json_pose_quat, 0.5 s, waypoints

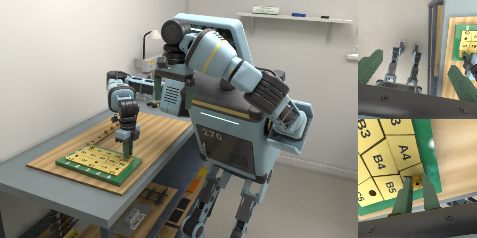R 357 -311 905, 0 0 -100, -98 -18 1, 17. L 431 -35 1225, 1 0 -100, 0 -100 0, 110. Base. Camera 1132 492 1513, -76 -54 -37, -60 80 6
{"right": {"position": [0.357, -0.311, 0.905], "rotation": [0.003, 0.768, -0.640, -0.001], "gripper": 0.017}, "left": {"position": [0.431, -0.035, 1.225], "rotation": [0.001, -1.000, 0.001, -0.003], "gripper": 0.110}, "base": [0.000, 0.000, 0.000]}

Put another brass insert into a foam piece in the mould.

{"right": {"position": [0.357, -0.311, 0.895], "gripper": 0.012}}
